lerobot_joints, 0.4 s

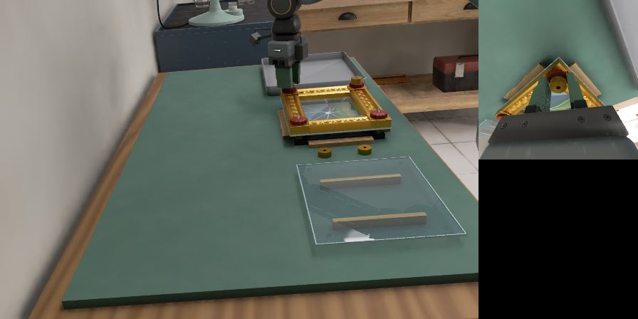R joints 2 42 68 0 70 -168, 625 -25 90, 0 0 -100, -25 -97 0, 31. Torso joints 431. Base. Camera 362 1163 448, 30 -86 -42, -95 -29 -8
{"j1.pos": 2.5, "j2.pos": 42.4, "j3.pos": 68.0, "j4.pos": -0.1, "j5.pos": 69.7, "j6.pos": -167.7, "grip.pos": 33, "t1.pos": 430.6, "forward.pos": 0.0, "left.pos": 0.0, "turn_left.pos": 0.0}

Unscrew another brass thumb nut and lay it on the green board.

{"j1.pos": 2.5, "j2.pos": 42.4, "j3.pos": 68.0, "j4.pos": 0.0, "j5.pos": 69.7, "j6.pos": -149.3, "grip.pos": 33, "t1.pos": 430.7, "forward.pos": 0.1, "left.pos": 0.0, "turn_left.pos": 0.0}
